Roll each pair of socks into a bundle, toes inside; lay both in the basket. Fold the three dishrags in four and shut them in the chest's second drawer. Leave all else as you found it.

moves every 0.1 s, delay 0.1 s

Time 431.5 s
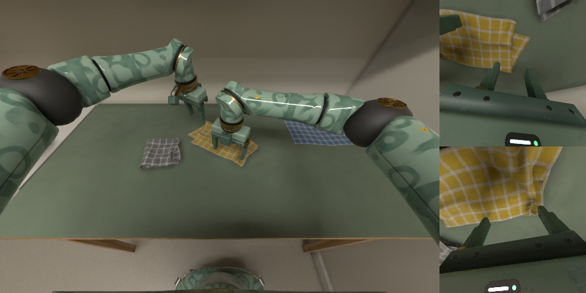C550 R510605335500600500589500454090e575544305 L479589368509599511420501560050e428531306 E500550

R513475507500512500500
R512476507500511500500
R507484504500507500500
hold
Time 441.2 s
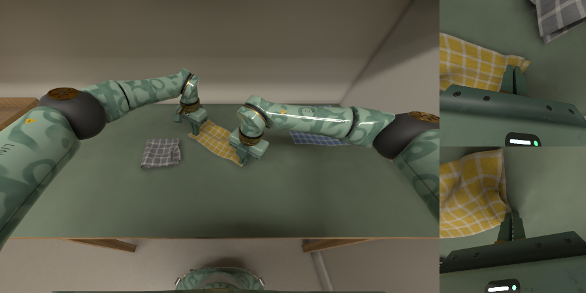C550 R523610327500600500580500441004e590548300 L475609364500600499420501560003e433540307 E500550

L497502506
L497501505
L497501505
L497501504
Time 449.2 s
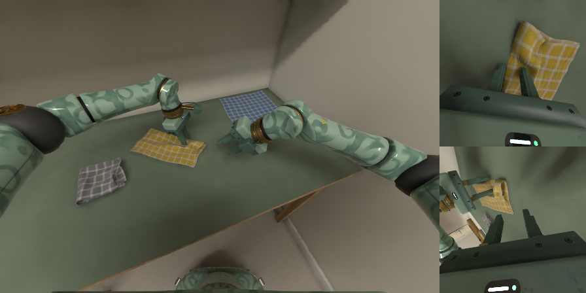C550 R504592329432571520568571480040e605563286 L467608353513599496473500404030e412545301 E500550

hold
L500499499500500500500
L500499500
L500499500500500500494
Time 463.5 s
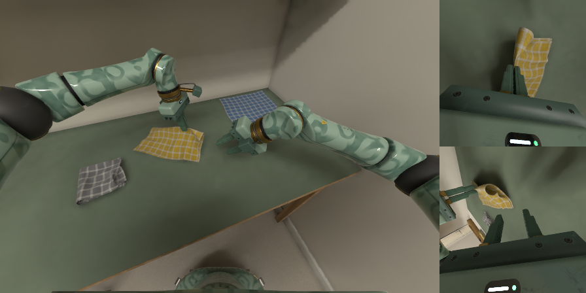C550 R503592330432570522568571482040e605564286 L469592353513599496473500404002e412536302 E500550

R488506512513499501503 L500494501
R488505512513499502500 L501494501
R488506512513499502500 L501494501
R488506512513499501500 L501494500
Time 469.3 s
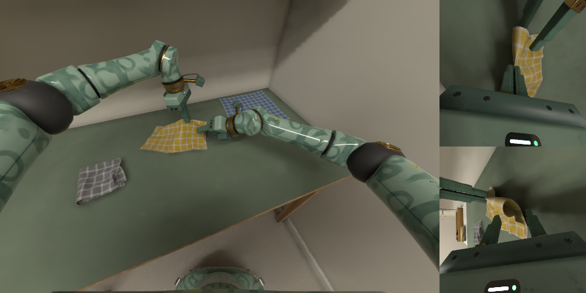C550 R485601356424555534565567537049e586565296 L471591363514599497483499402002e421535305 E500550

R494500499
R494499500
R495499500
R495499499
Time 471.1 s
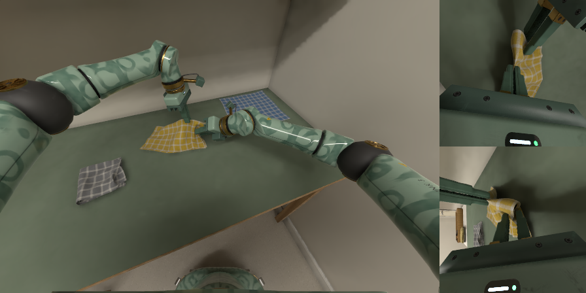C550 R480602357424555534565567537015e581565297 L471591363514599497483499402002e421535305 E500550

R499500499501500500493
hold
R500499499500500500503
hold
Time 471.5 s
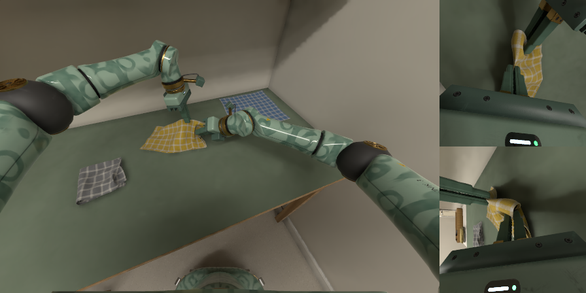C550 R480602357424555534565567537006e581566297 L471591363514599497483499402002e421535305 E500550

hold
hold
R500499500500500500495
hold
hold
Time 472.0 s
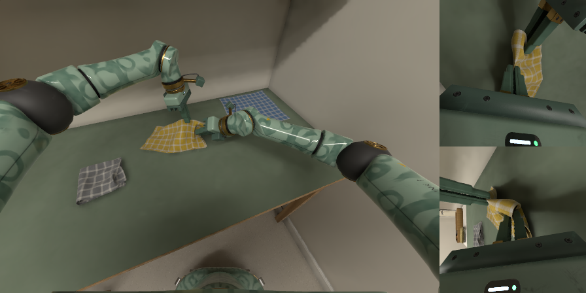C550 R480602357424555534565567537002e581565297 L471591363514599497483499402002e421535305 E500550

hold
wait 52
R500499499500500500513
hold
hold
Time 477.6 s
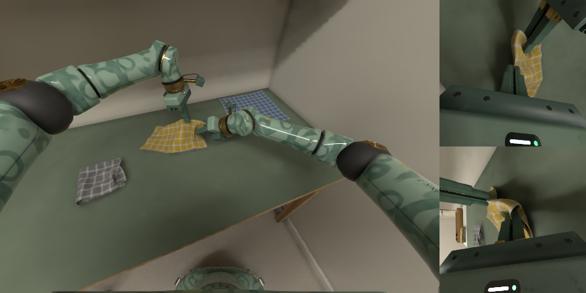C550 R480602357424555534565567537015e581565297 L471591363514599497483499402002e421535305 E500550

hold
R501499499500500500510
R503498498
R505497498500500500510
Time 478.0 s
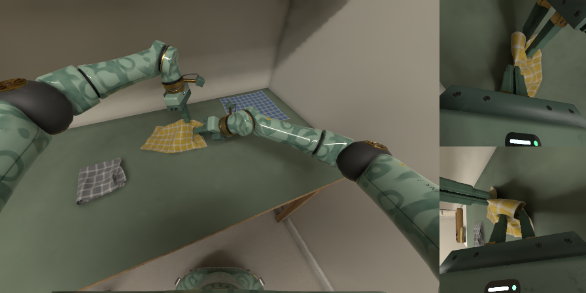C550 R480602357424555534565567537025e581565297 L471591363514599497483499402002e421535305 E500550

R505497498
R507497500500500500514
R509497501
R511497502500499500515
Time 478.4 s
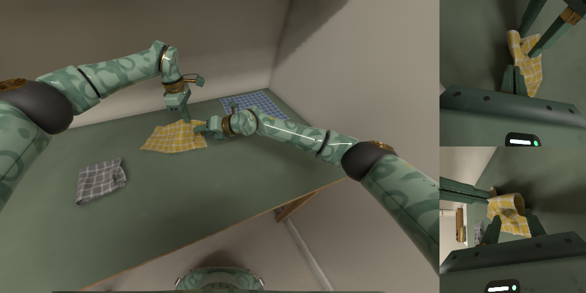C550 R483601357424555534565567537049e583565297 L471591363514599497483499402002e421535305 E500550

R512497502
R512497502500500499514
R512496502
R509497502
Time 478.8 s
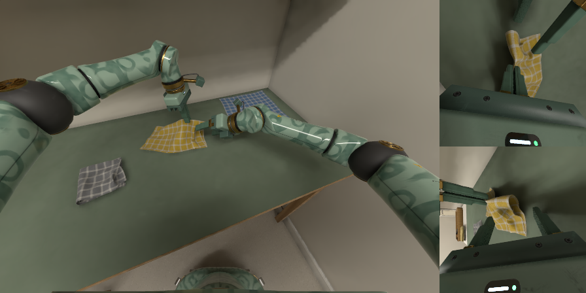C550 R488600357424556533565566537078e586564296 L471591363514599497483499402002e421535304 E500550

R505498501
hold
hold
hold
R499500500500499500497
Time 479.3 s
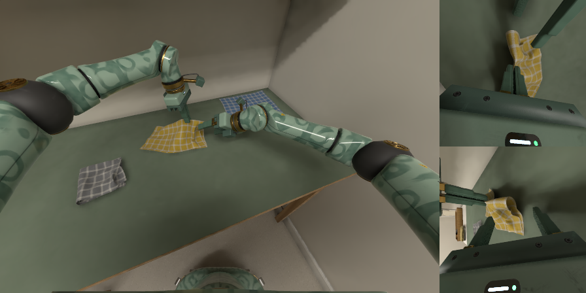C550 R490599358424556533565566537078e588563296 L471591363514599497483499402002e421535305 E500550

R497500502500499501500
R496500503
R495501503500499502500
R496501503500499502495
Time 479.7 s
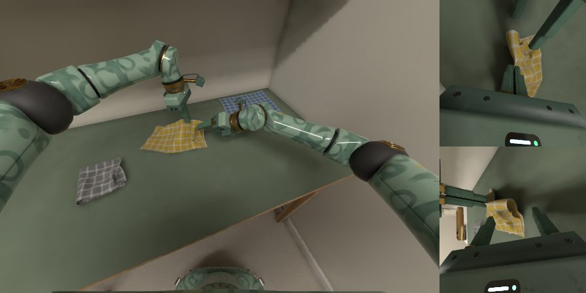C550 R488599359423555532564567538075e587564296 L471591363514599497483499402002e421535304 E500550

R496501503
R495500503501500501500
R494500502
R495500501
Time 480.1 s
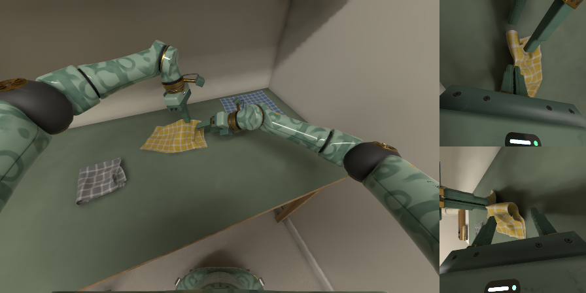C550 R486600361422553532562568539070e584565296 L471591363514599497483499402002e421535305 E500550

R495499500
R494499499
R494499498
R494499499
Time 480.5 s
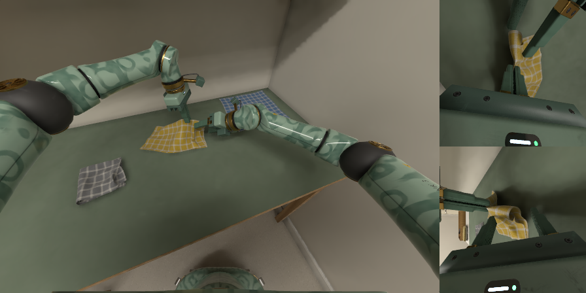C550 R484600361422553532562568539070e582565297 L471591363514599497483499402002e421535305 E500550

R494499499
R494500498
R495500497500500500497
R495500496
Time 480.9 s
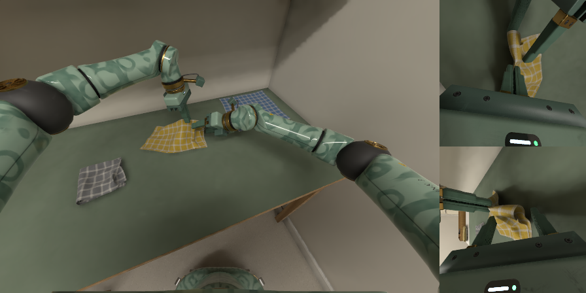C550 R482600360422553532562568539069e581565297 L471591363514599497483499402002e421535305 E500550

R495500496
R495500496
R495500496
R495499496
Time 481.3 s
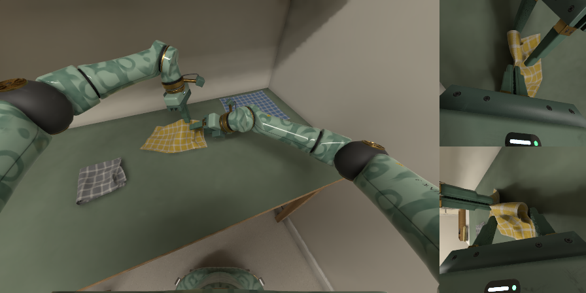C550 R479600359422553532562568539067e580565298 L471591363514599497483499402002e421535305 E500550

R495499496
hold
hold
hold
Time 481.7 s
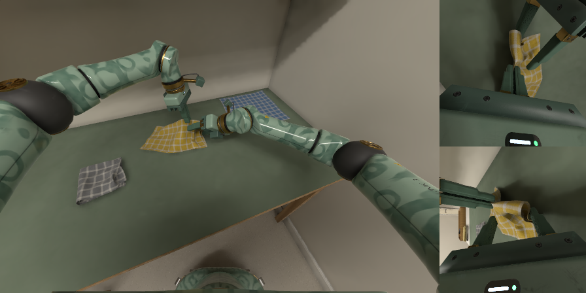C550 R478600358422553532562568539067e579566298 L471591363514599497483499402002e421535305 E500550

hold
R500500500500500500488
hold
R501500500500500500485
R502500500
R502501501500500500490
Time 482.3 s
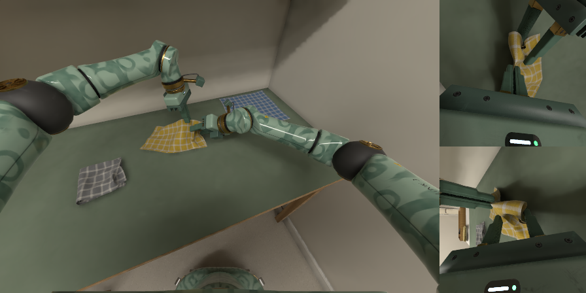C550 R478601358422553532562568539044e579566298 L471591363514599497483499402002e421535304 E500550

R502501501
R502501501500500500490
R502502501500500500490
R502502501500500500490
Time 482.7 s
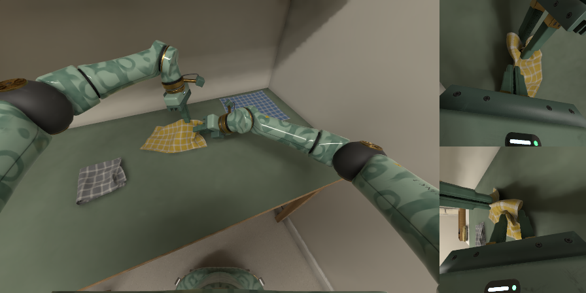C550 R479601359422553532562568539024e579566298 L471591363514599497483499402002e421535305 E500550

R502501500500500500490
R503501501500500500493
R503501501500500500493
R502501501500500500495
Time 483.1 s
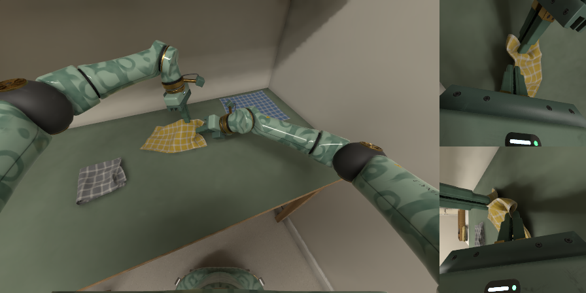C550 R480602359422553532562568539004e579566297 L471591363514599497483499402002e421535305 E500550

R502501500
hold
hold
R500499500
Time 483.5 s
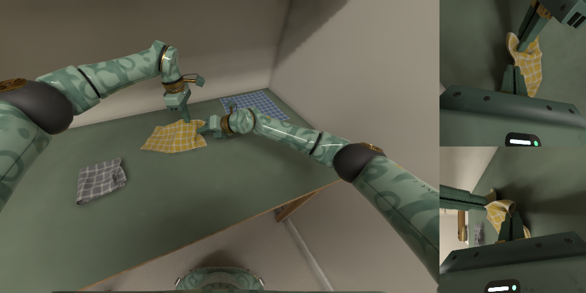C550 R481603360422553532562568538002e579567297 L471591363514599497483499402002e421535305 E500550

hold
hold
hold
L500499499500500500518
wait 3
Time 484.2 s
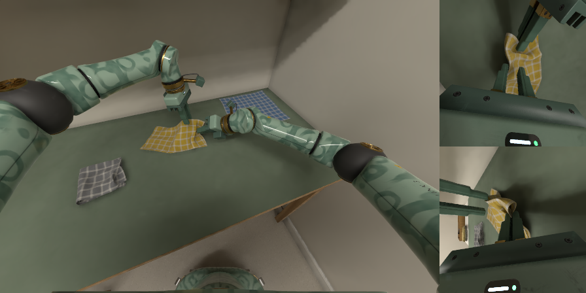C550 R481603360422553532562568539002e579567297 L471591363514599497483499402020e421535305 E500550

L500496500500500500505
L500488500
L501481499501500500505
L501478499
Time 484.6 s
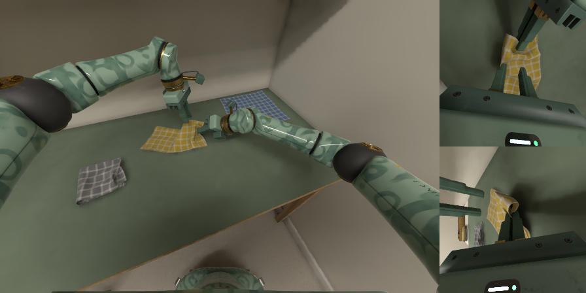C550 R481603360422553532562568539002e579567297 L471588363514599497483499402030e421534304 E500550

L495481496500501500500
L484487487500504499500
L474493479501506499496
L469495475501507500500
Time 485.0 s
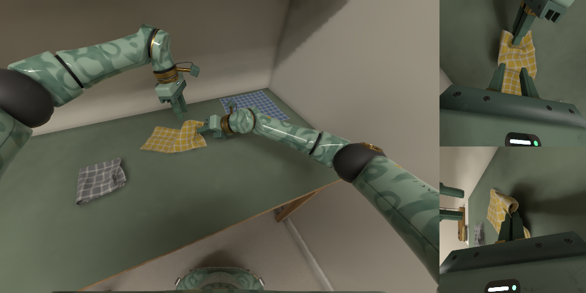C550 R480603360422553532562568539002e579567297 L466581359514599497479500402027e417530303 E500550

L469495475501508500500
L470496476501508500500
L470496476500508500496
L469496475500508500500
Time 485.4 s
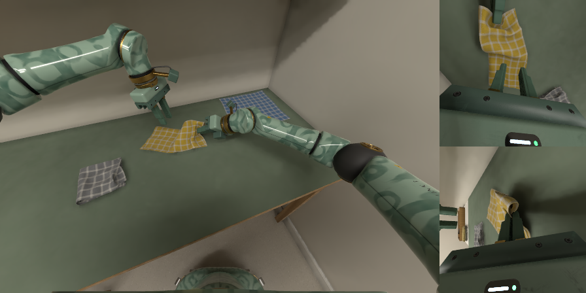C550 R481603360422553532562568539002e579567297 L454580350514599498469502405022e401529296 E500550

L470495475500508500500
L470495475501508500500
L475496479501507500500
L486498488
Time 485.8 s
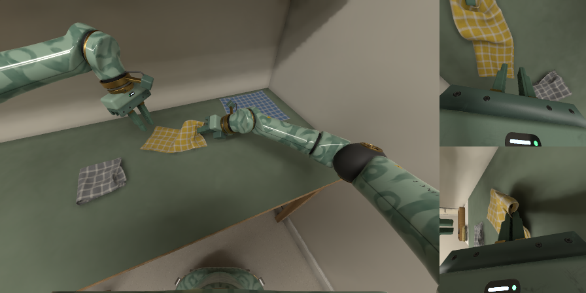C550 R481603360422553532562568539002e579567297 L441578340514599497458504409022e388528287 E500550

L496499495499501500497
L500500499499500500497
hold
hold
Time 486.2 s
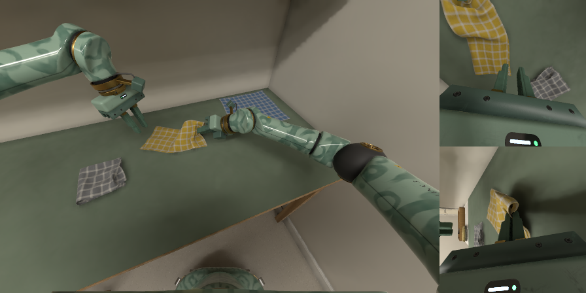C550 R481603360422553532562568539002e579567297 L439578338514599496457503410019e384528283 E500550

hold
R505498498496502499500
R511497497492504499500
R514496497491505499500
R513496496491505498500
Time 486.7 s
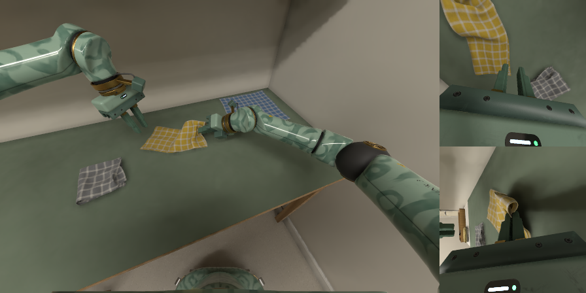C550 R483602359423556531564570533002e581565297 L439578338514599496457503410019e385528283 E500550

R513496496490505498500e509488502
R513495496490505498500
R514496496490505498500
R514496495490505498500
